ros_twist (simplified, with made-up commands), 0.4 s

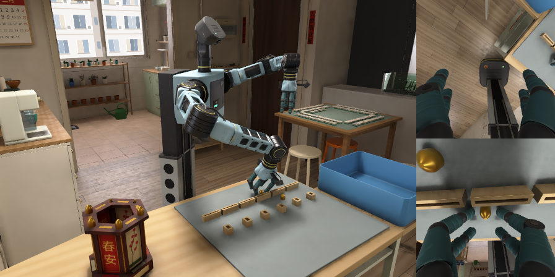R 383 -239 32, -29 24 -93, -63 -77 0, 32, tips 19 -24 131, 19 24 131, -19 24 131, -19 -25 131. L 430 130 291, 0 0 -100, 0 -100 0, 112, tips 19 66 131, 19 -66 131, -19 -66 131, -19 66 131. Base. Camera 606 -1351 620, -35 88 -32, 93 37 -1

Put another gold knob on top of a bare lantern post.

right_twist: {linear: {x: -0.001, y: 0.000, z: -0.002}, angular: {x: 0.00, y: 0.00, z: 0.00}}
right_gripper: {position: 0.024}
right_thumb: {thumb_x: 0.000, thumb_y: 0.008, thumb_z: 0.000}
right_index: {index_x: 0.000, index_y: -0.005, index_z: 0.000}
right_middle: {middle_x: 0.000, middle_y: -0.005, middle_z: 0.000}
right_ring: {ring_x: 0.000, ring_y: 0.005, ring_z: 0.000}
left_twist: {linear: {x: 0.000, y: 0.000, z: 0.000}, angular: {x: 0.00, y: 0.00, z: 0.00}}
left_gripper: {position: 0.112}
left_thumb: {thumb_x: 0.000, thumb_y: 0.000, thumb_z: 0.000}
left_index: {index_x: 0.000, index_y: 0.000, index_z: 0.000}
left_middle: {middle_x: 0.000, middle_y: 0.000, middle_z: 0.000}
left_ring: {ring_x: 0.000, ring_y: 0.000, ring_z: 0.000}
cmd_vel: {linear: {x: 0.000, y: 0.000}, angular: {z: 0.000}}
